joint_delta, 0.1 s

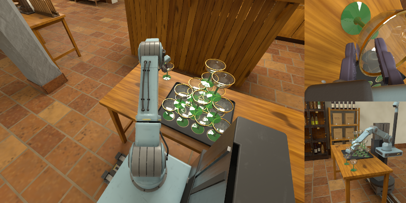R joints 62 59 -4 65 -35 53 -35, 305 -661 91, -20 -34 -92, -46 -80 39, 27. Torso joints 463. Base. Camera -23 117 706, 31 -57 -76, -88 -48 0

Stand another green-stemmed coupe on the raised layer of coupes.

R501502501494499510493473 B500500500
